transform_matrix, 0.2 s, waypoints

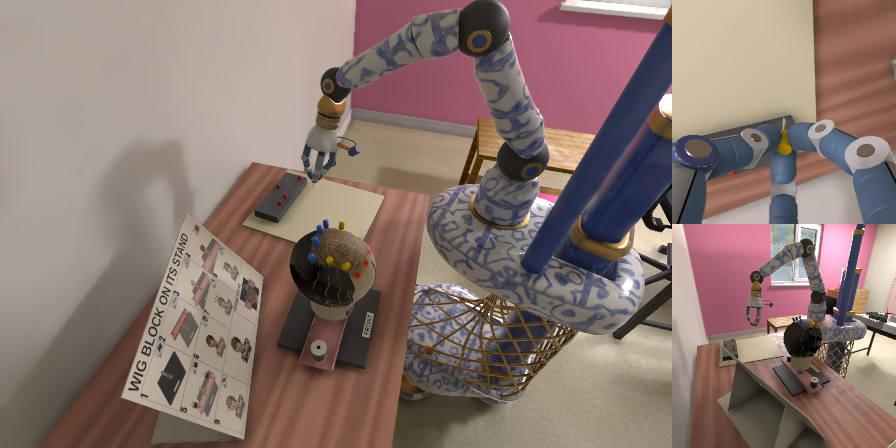R 520 215 198, 10 24 -97, 44 86 25, 5, tips 0 -10 146, 10 6 146, -9 4 146. Base. Camera 48 861 823, 37 -60 -71, -84 -54 2
matrix: -0.891 0.444 0.096 0.520 0.453 0.859 0.236 0.215 0.022 0.254 -0.967 0.198; gripper: 0.005; thumb: 0.000 -0.010 0.146; index: 0.010 0.006 0.146; middle: -0.009 0.004 0.146
base: 0.000 0.000 0.000

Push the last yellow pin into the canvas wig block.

matrix: -0.847 0.523 0.094 0.477 0.527 0.802 0.282 0.238 0.072 0.288 -0.955 0.222; gripper: 0.014; thumb: 0.000 0.009 0.133; index: -0.016 -0.009 0.127; middle: 0.016 -0.009 0.127
